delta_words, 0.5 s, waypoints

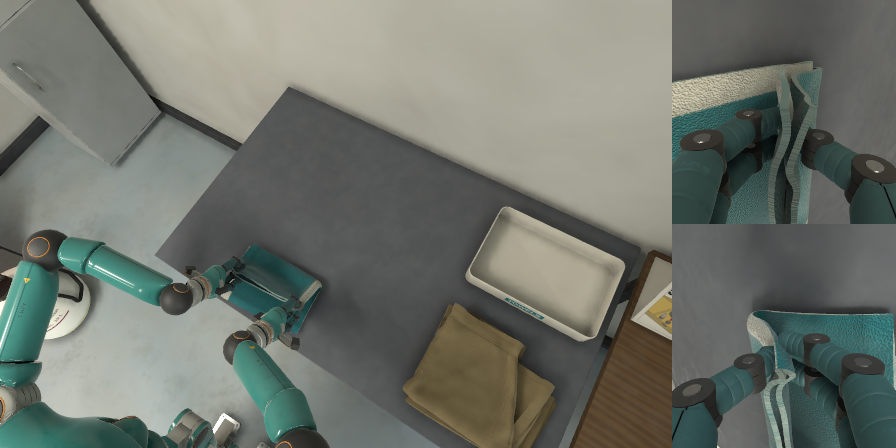R -215 1092 229, 34 79 52, -43 62 -66, 0, tips 0 -10 145, 12 4 147, -12 4 147. L -378 1102 340, 32 79 52, 43 -61 67, 0, tips 0 10 146, 12 -5 147, -12 -5 147. Base. Camera 1170, -9 92 39, 99 10 0

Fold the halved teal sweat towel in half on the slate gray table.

R left 12 down 19 near 23 tipaway 4 cw 1 tipright 2t500532480i500476486m500473485 L left 16 down 18 near 20 tipaway 4 tipright 2t500468480i500524487m500526485 B500500500
